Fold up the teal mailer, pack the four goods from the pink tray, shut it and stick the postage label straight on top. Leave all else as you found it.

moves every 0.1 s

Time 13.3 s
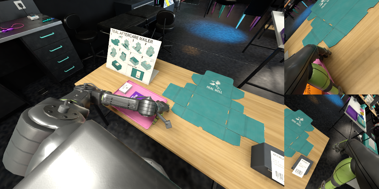C552 R634523244499600500556501583096t515488623i521606624m504606625r487607622l472604602e619528171 L529640323500600500426500433096t516512623i521394624m504394625r488393622l472396602e437595327 E534552

Rt500493497i500508496m500504498r500502499
Rt500485492i500518490m500513493r500509495l500505497
Rt501481488i500521485m500516489r500517489l499509494
Rt498484488i500517487m500515488r500518487l498516486
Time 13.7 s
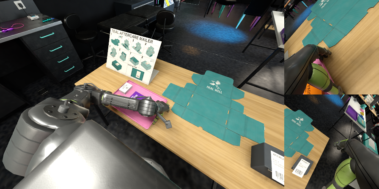C552 R634523244499600500556501583096t515474616i521621617m504618619r487616616l472609599e619528171 L529640323500600500426500433096t516512623i521394624m504394625r488393622l472396602e437595327 E534552

Rt499490491i500510490m500511491r500511491l498516485
Rt500495494i500504495m500508493r500508493 Lr499500500
Rm500504497
Rt501500499l499503497
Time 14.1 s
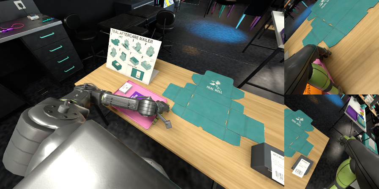C552 R634523244499600500556501583096t515463606i521630607m504630608r487630605l470624585e619528171 L529640323500600500426500433096t516512623i521394624m504394625r487393622l472396602e437595327 E534552

R501507508500499500500t500508508i500488510m500489510r500488510l502489511 L495499503
R505522521499498500500t500512510m500488510r500488510l502490511 L488499508
R507534531498497501500t500511508i500487509m500487509r500487509l502490509 L481500513
R508537535498496501500t500508505i500487508m500487508r500487508l501489509 L476500516
